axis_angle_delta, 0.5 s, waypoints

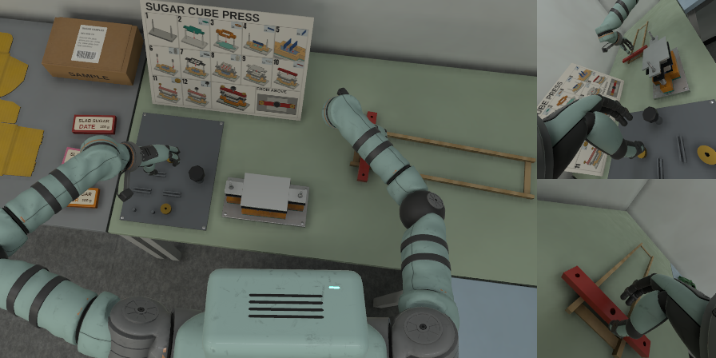R 559 -222 50, 0 0 -100, -14 -99 0, 36, tips 12 15 104, 20 64 105, 5 64 105. L 439 287 144, 0 0 -100, -58 82 0, 36, tips 13 -15 104, 20 -64 105, 5 -64 105. Base. Camera 83 21 1234, 29 1 -96, 4 -100 0

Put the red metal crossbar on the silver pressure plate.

right position: 0.3 -0.5 -3.0; rotation: -0.26 0.23 -0.94 0.6; gripper: 3.6; thumb: 0.0 0.0 0.0; index: 0.0 0.0 0.0; middle: 0.0 0.0 0.0
left position: 0.0 0.0 0.0; gripper: 3.7; thumb: 0.0 0.1 0.0; index: 0.0 0.0 0.0; middle: 0.0 0.0 0.0
base: 0.0 0.0 0.0
